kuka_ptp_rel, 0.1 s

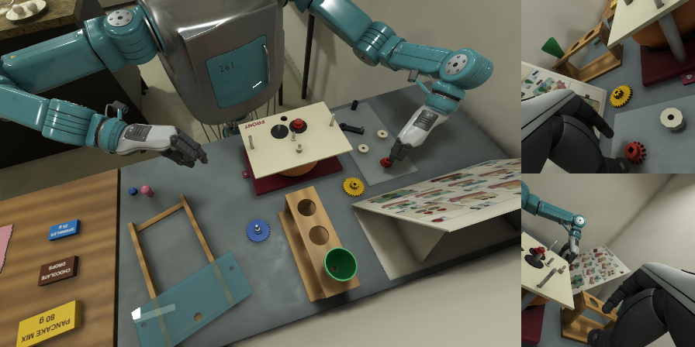R joints 89 97 -76 132 122 -29 -31, 425 -252 201, 32 38 -87, 56 66 50, 15, tips 15 26 124, 15 68 125, 7 44 74. L joints 65 26 -27 69 71 -91 -51, 603 214 61, 0 0 -100, -32 95 0, 19, tips 15 -24 124, 15 -71 125, 6 -44 74. Torso joints 261. Base. Camera 741 -244 603, -46 20 -87, 52 85 -8

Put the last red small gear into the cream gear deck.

L: PTP_REL {A1 -1.47, A2 0.48, A3 0.27, A4 2.35, A5 -1.38, A6 1.33, A7 3.50}
L: GRIP(18.3)
